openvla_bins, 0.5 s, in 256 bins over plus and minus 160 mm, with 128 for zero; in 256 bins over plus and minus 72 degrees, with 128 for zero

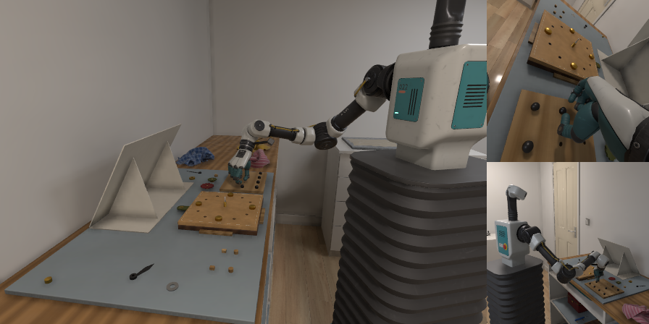R -5 88 1099, 0 96 28, -49 24 -84, 13, tips 18 27 106, 17 67 107, 7 43 74, -10 40 66, -22 39 60. Base. Camera 434, 0 -96 -28

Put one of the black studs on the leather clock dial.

127 130 128 128 128 128 35 128 128 128 128 128 128 128 128 128 128 128 128 128 128 128 128 128 128
